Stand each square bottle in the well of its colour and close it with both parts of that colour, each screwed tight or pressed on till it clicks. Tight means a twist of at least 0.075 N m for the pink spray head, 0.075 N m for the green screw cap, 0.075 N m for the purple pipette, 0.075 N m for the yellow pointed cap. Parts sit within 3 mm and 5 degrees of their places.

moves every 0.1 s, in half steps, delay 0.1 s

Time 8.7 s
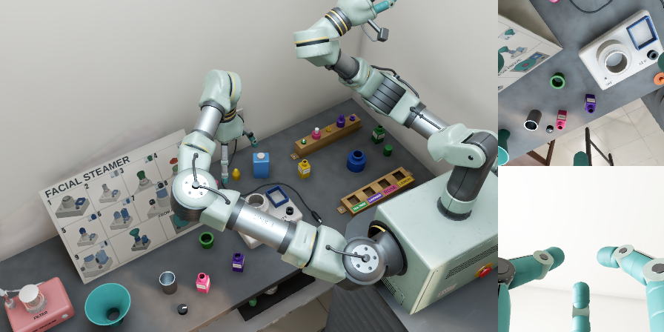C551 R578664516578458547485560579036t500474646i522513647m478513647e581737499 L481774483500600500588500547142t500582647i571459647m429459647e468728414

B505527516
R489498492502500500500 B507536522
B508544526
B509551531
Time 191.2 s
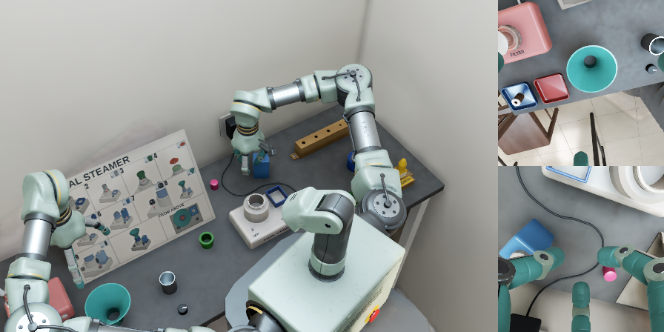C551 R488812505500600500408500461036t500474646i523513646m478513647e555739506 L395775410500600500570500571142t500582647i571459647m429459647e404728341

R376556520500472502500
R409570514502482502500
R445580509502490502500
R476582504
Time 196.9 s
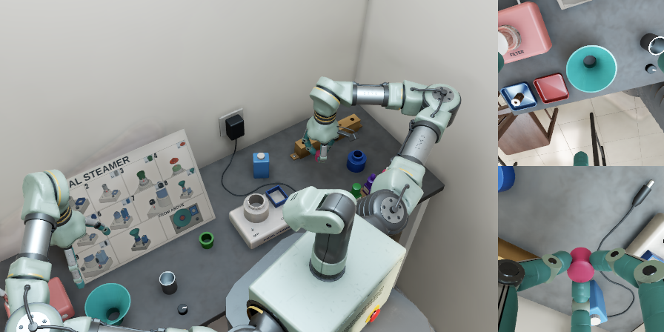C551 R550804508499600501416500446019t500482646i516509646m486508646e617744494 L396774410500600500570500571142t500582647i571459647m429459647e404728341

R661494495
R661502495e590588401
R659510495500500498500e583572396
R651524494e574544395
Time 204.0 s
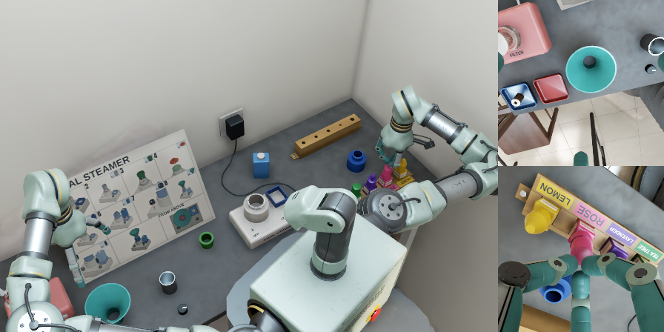C551 R600811507500600500416500446019t500481646i514508646m486508646e649766458 L396774410500600500570500571142t500582647i571459647m429459647e404728341

hold
Rm498501500
hold
R502494498t500496500i503502500m496502500
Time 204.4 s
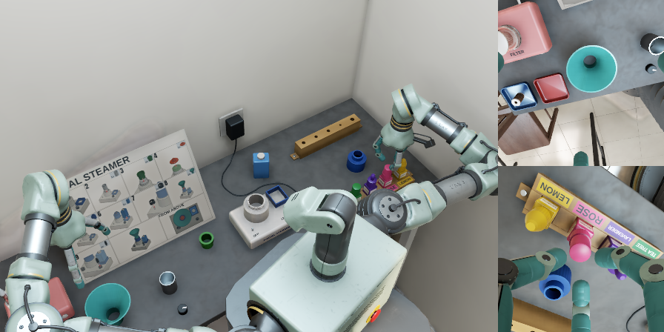C551 R599811507500600500416500446031t500476647i520512647m480512647e649767458 L396774410500600500570500571142t500582647i571459647m429459647e404728341

R501474496t500488500i511506500m489506500
R501450496t500482500i516509500m484509500
R500414498e497450519
R500392498e497428521
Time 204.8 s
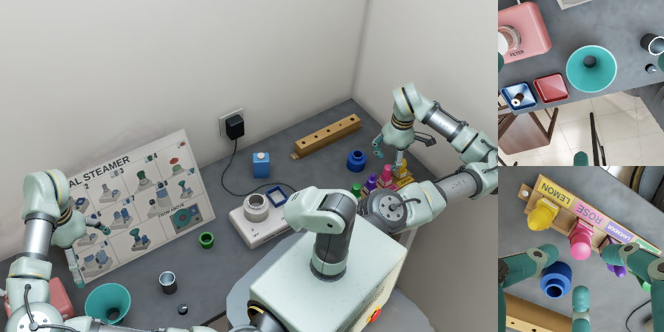C551 R600806507500600500416500446059t500462647i532518647m468519647e649764459 L396774410500600500570500571142t500582647i571459647m429459647e404728341

R500390498e499422518
R497406496e498434514
R497440496e496458513
hold
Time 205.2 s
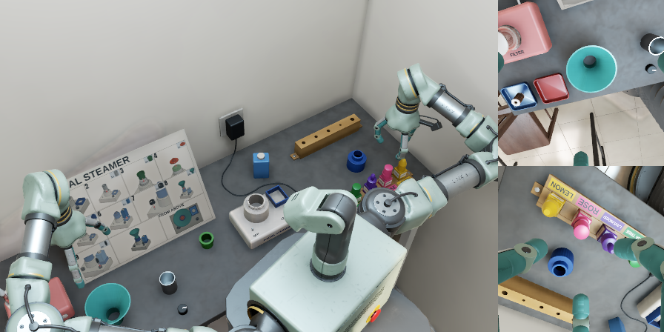C551 R600792507500600500416500446069t500457647i537521647m463521647e649754460 L396775410500600500570500572142t500582647i571459647m429459647e404728341

R500488498
hold
hold
hold
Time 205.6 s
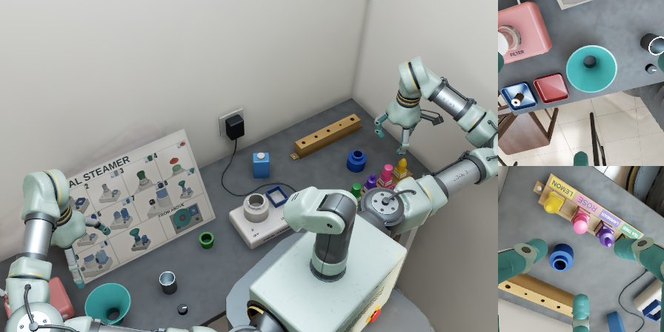C551 R599788507500600500416500446069t500457647i537521647m463521647e648752461 L396774410500600500570500571142t500582647i571459647m429459647e404728341

hold
hold
hold
hold
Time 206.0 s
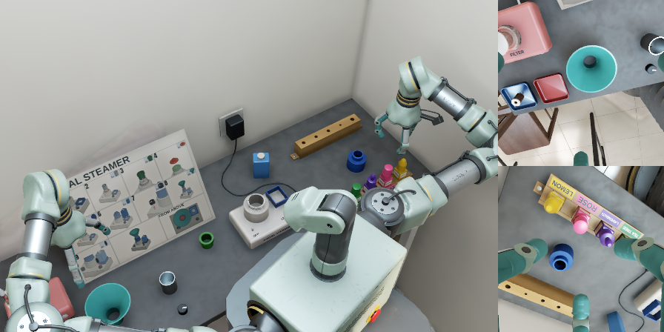C551 R599788507500600500416500446069t500457647i537521647m463521647e648752461 L396774410500600500570500571142t500582647i571459647m429459647e404728341

hold
hold
hold
hold
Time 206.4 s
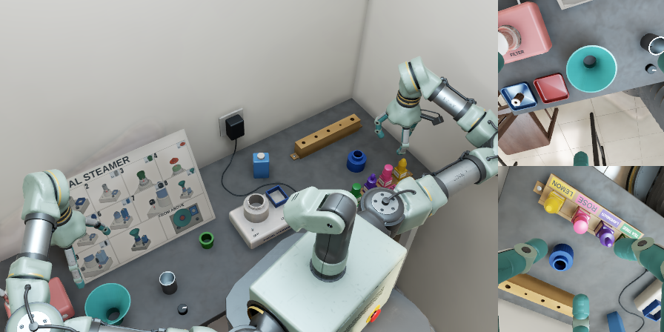C551 R599788507500600500416500446069t500457647i537521647m463521647e648752461 L396774410500600500570500571142t500582647i571459647m429459647e404728341

done
